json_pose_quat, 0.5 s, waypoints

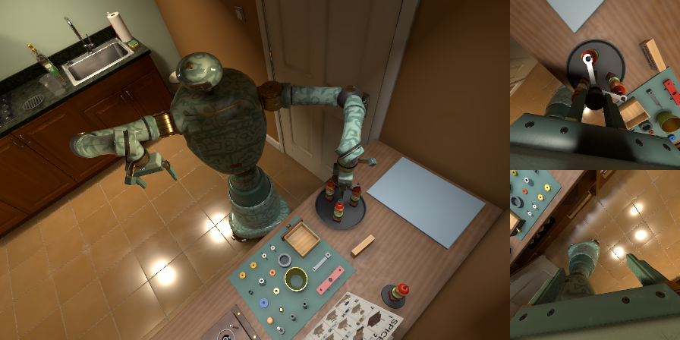R 365 -240 1280, 0 0 -100, 0 -100 0, 110. L 437 427 1070, -1 1 -100, 91 -42 -1, 31. Base. Camera 948 151 1980, -60 -5 -80, 16 97 -19
{"right": {"position": [0.365, -0.240, 1.280], "rotation": [0.000, -1.000, 0.000, 0.002], "gripper": 0.110}, "left": {"position": [0.437, 0.427, 1.070], "rotation": [0.006, -0.842, -0.539, 0.002], "gripper": 0.031}, "base": [0.000, 0.000, 0.000]}

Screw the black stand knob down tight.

{"left": {"position": [0.437, 0.427, 1.071], "rotation": [0.006, -0.930, -0.367, 0.001], "gripper": 0.025}}
